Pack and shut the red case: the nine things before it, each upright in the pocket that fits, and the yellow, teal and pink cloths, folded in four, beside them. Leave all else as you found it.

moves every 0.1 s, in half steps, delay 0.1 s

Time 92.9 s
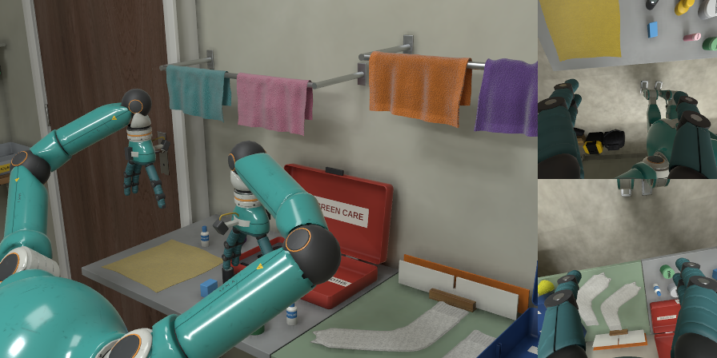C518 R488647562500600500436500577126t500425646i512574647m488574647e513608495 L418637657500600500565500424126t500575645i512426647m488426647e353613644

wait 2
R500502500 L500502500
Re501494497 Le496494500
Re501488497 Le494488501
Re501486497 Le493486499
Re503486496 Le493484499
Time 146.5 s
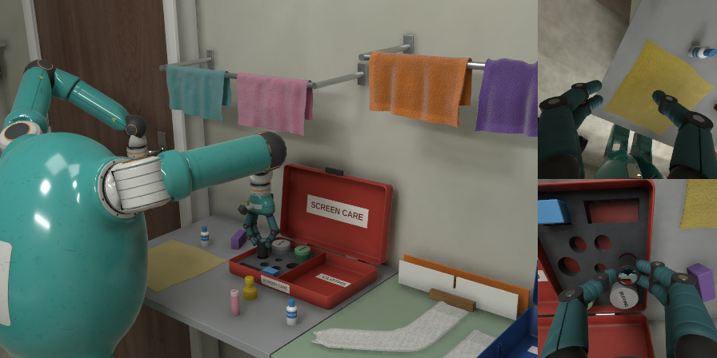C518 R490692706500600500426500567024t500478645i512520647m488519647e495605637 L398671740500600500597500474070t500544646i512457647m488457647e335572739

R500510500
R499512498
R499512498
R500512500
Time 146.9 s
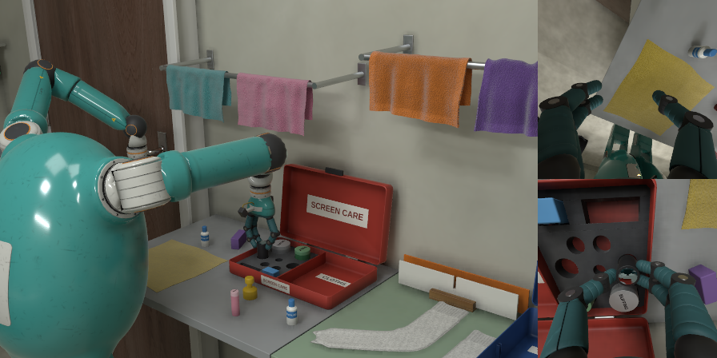C518 R490694706500600500426500567024t500478645i512520647m488519647e495607637 L398671740500600500597500474070t500544646i512457647m488457647e335572739

R500510500
R500510500
R500510500
R500512500
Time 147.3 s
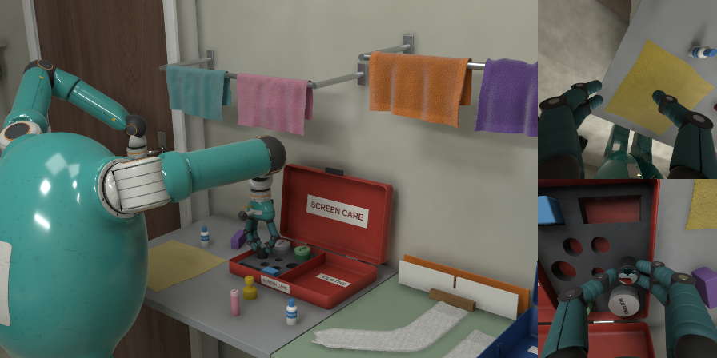C518 R490696706500600500426500567024t500478645i512520647m488519647e495608638 L398671740500600500597500474070t500544646i512457647m488457647e335572739

R500510500
R500506500
R500500500
hold
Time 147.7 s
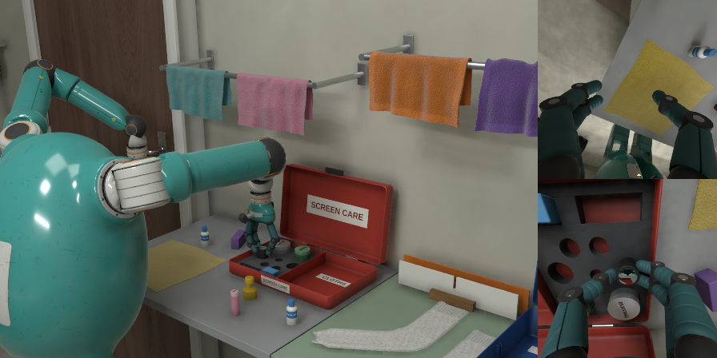C518 R490698706500600500426500567024t500478645i512520646m488519646e495609638 L398671739500600500597500474070t500544646i512457647m488457647e335572739

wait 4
Rt500506498i500496499m500496499
Rt500502500i500499500m500499500
Rt500499500i500501500m500501500
Rt500498500i500502500m500502500
Rt500498500i500502500m500502500
hold
hold
Ri500501500m500502500
hold
hold
R498492501 L508508498t500499500i500501500m500501500
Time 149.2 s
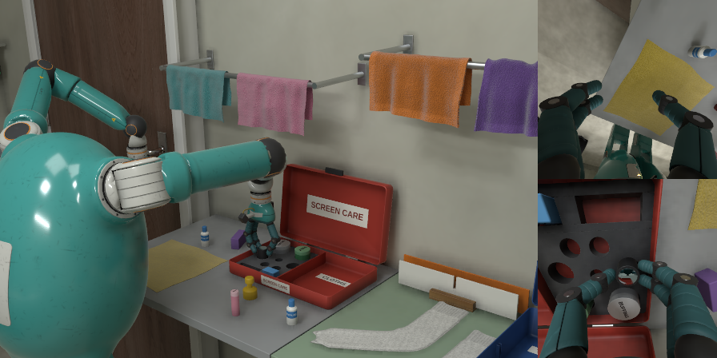C518 R490698706500600500426500567030t500476646i512523647m488523647e495609638 L398671740500600500597500474070t500544646i512457647m488457647e335572739

R500480500t500499500i500501500m500501500 L519516497t500497500i500503500m500503500
R501466497 L536528495500502500500t500495500i500504500m500504500
R500458491t500498500i500502500m500502500 L550534493500504500500t500497500
R497462468t500499500 L561534492t500496500i500504500m500504500
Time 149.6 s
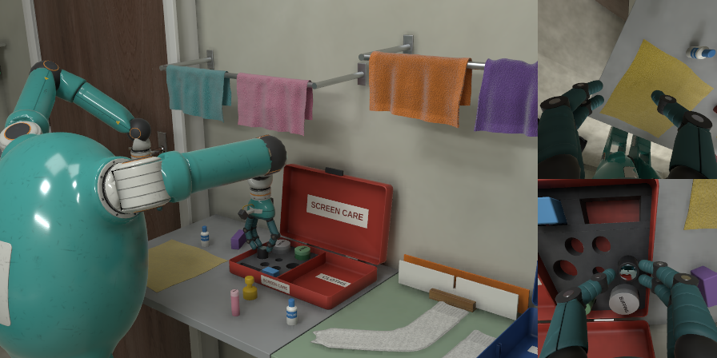C518 R490694706500600500426500567032t500475646i512524647m488524647e496607637 L402674739500600500596500474065t500542646i512459647m488459647e340573740

R493472441t500498500i500502500m500502500 L567528495t500489498i500509499m500509499
R490482422t500499500e533462441 L568520497t500497500i500502500m500502500
R490490413t500499500i500502500m500502500 L565514501t500491498i500507499m500507499
R489492412498500501500t500499500i500501500 L565512501t500502501i500499501m500499501
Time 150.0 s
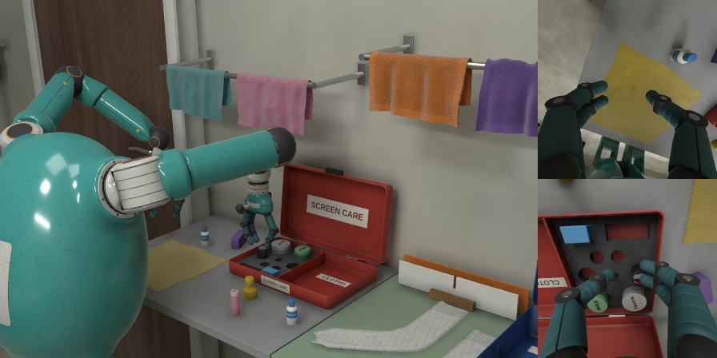C518 R488687695500600501426500567035t500473646i512526647m488526647e502599627 L416680738500600500596500472051t500534645i512466646m488466646e356578741

R488496414i500501500 L565512501t500500501i500500501m500500501
R489496425 L570508501t500503501i500499501m500499501
R492498435 L575506502t500499500i500501500m500501500
R493502445 L582506503t500499500i500502500m500502500
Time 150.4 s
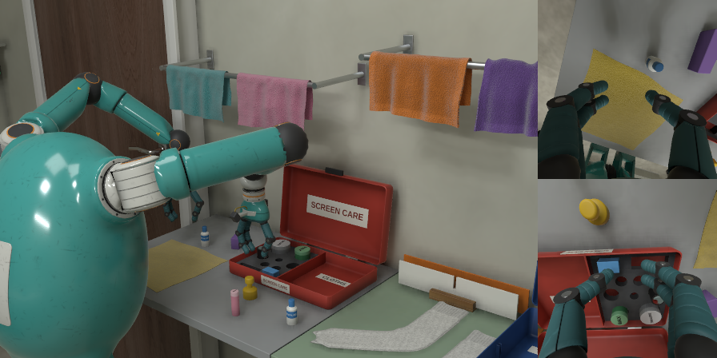C518 R486686676500600500426500567037t500472646i512527647m488527647e507595613 L430683739500600500596500472051t500534646i512466647m488466647e368583739

R493504454e507488470 L585504504i500501500m500501500e571530475
R490504458 L588502505499500498500t500495499i500504499m500504499e571532471
R491502460 L586502506t500498500i500503500m500503500
R493504459 L586504506500500500500t500495499i500504499m500504499
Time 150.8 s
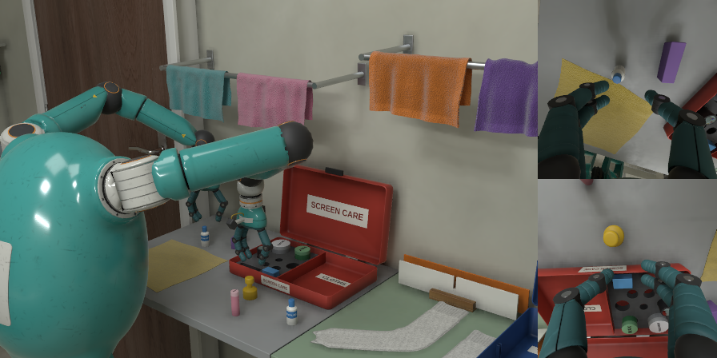C518 R484686667500600500426500567038t500472646i512527647m488527647e509592605 L447683740500600500596500472049t500533646i512467647m488467647e384590734

R493504459 L584506507t500499500i500502500m500502500
R494506465 L574518505t500497500i500502500m500502500
R493510472 L556532505t500501500i500500501m500500501
R496512484 L530538505
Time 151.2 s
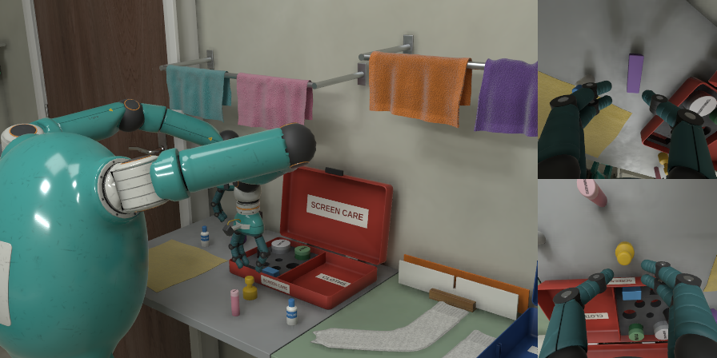C518 R482687658500600500426500567038t500472646i512527647m488527647e510592599 L465684741500600500596500472041t500529645i512471646m488471646e399602724

R500508496 L511530504
R500504500 L502516504
L498506501500498500500i500500499m500500499
L500500500
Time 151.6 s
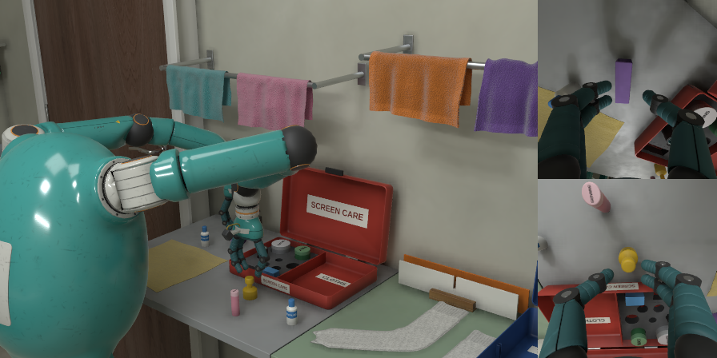C518 R482689655500600500426500567038t500472646i512527647m488527647e511593597 L471692741500600500596500472042t500530645i512471647m488471647e404610720

hold
hold
hold
R498506501t500501500i500499500m500499500
R498512501t500503500i500497500m500497500
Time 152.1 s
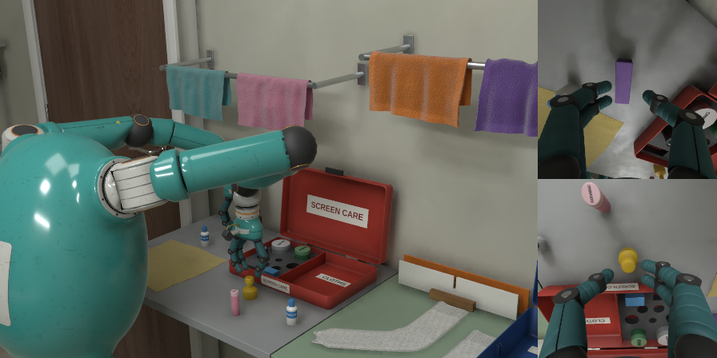C518 R482689655500600500426500567038t500472646i512527647m488527647e511593598 L471692741500600500596500473042t500530645i512471646m488471646e404610720

R500522500t500504499i500497499m500497499
R501528502t500503500i500497500m500496500
R501528502t500503499i500497499m500497499
R500520500t500501500i500498500m500498500
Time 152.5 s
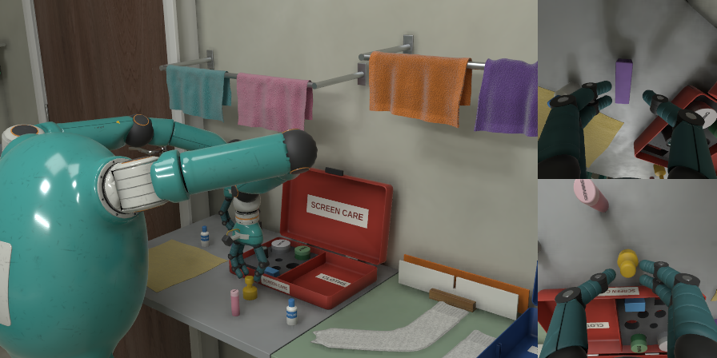C518 R482693655500600500426500567031t500476645i512524646m488524647e511596599 L471692741500600500596500473042t500530645i512471646m488471646e404610720

R499510498i500499500
hold
hold
hold
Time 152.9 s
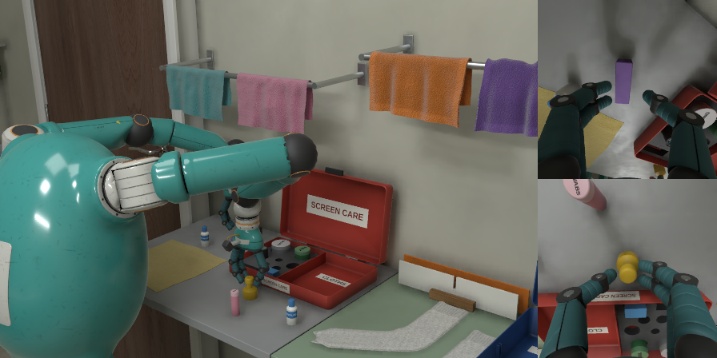C518 R482696655500600500426500567029t500476645i512522646m488522646e511597600 L471692741500600500596500473042t500530645i512471646m488471646e404610720

Rt500504500i500495500m500495500 L500500500
hold
Rt500504500i500495500m500495500
Rt500504500i500495500m500495500
Rt500504500i500495500m500495500
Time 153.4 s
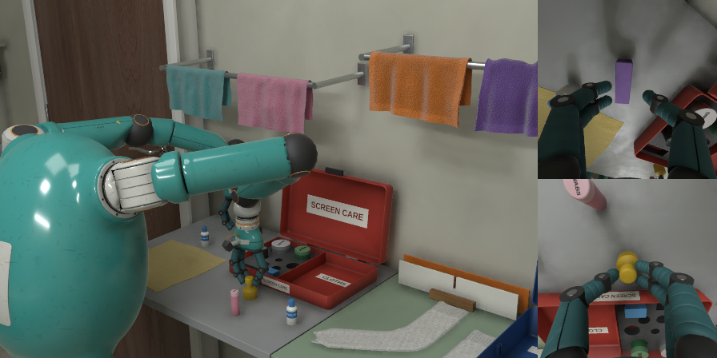C518 R482696655500600500426500567020t500481645i512518647m488517647e511597600 L471692741500600500596500473042t500530645i512471646m488471646e404610720

Rt500499500i500499500m500495500
Rt500499500i500501500m500495500
Rt500503499i500497499m500499499
Rt500508498i500495499m500498499
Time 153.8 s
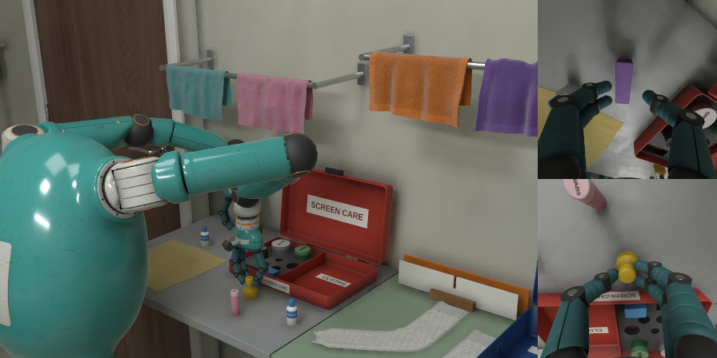C518 R482696655500600500426500567018t500480646i512517647m488513647e511597600 L471691741500600500596500473042t500530645i512471646m488471646e404610720

hold
Rm500497499
Ri500494498m500496498
hold
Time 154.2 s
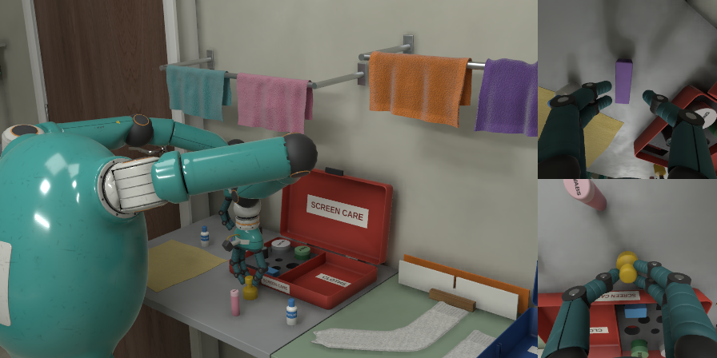C518 R482696655500600500426500567016t500482645i512516647m488514647e511597600 L471691741500600500596500473042t500530645i512471646m488471646e404610720

hold
R500488500
R500472500
R501448502
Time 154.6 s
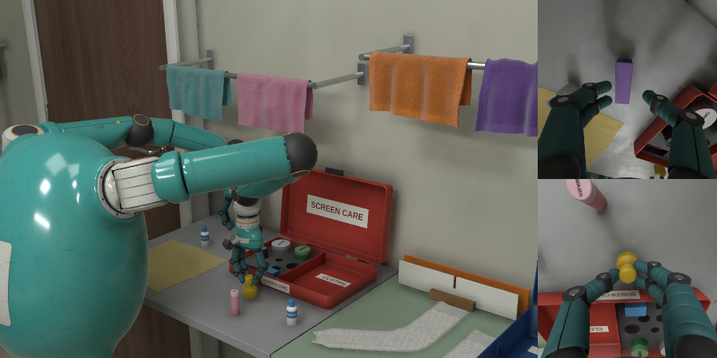C518 R482695655500600500426500567015t500482645i512516647m488514646e511597599 L471692741500600500596500473042t500530645i512471646m488471646e404610720

R506434508e495458489
R522444527
R541466546499500498500
R553484561
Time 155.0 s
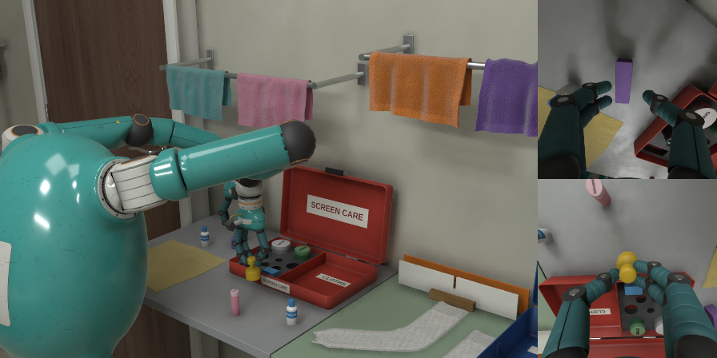C518 R484684658500600500426500567015t500482645i512516647m488514646e510590598 L471692741500600500596500473042t500530645i512471646m488471646e404610720

R556496566
R556502566
R557502568e492514547
R558506565e489516548
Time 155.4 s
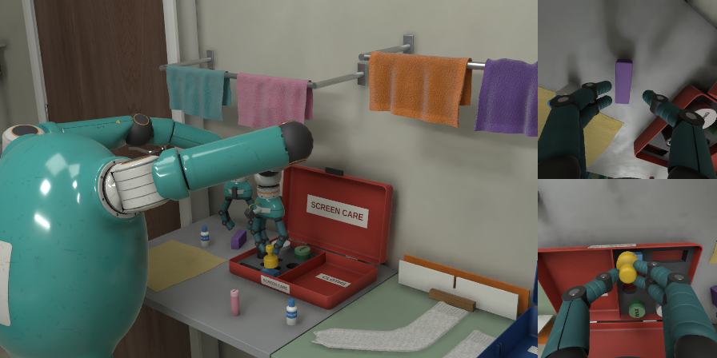C518 R497682673500600500426501567015t500482645i512516647m488514646e509592605 L471691741500600500596500473042t500530645i512471646m488471646e404610720

R557508563e489524548
R552518559t500506498m500497499e487530549
R543528550e488534547
R526528529t500507498i500493498m500496499e492526529
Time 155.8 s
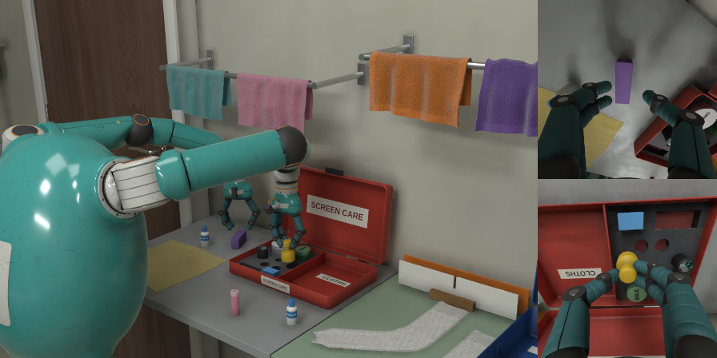C518 R509685686500600499425501567015t500482645i512516647m488514646e507597617 L471692741500600500596500473042t500530645i512471646m488471646e404610720

R509526509t500508497i500493497m500495499e496518511
R503516501t500509497i500492497e498508501
Rm500495498
hold
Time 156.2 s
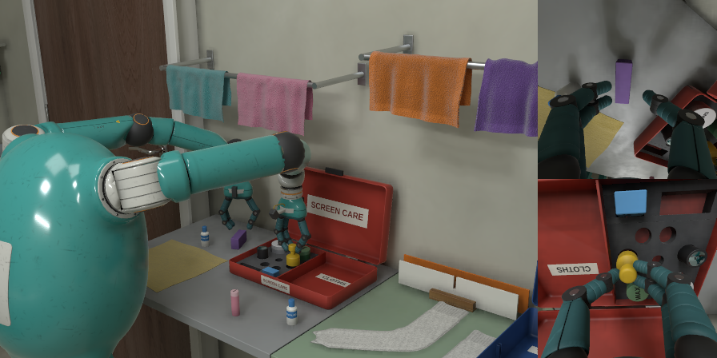C518 R511689689501600500426501567015t500483645i512516647m488513647e505602621 L471691741500600500596500473042t500530645i512471646m488471646e404609720

hold
R500500500
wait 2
R499502498
R496504497
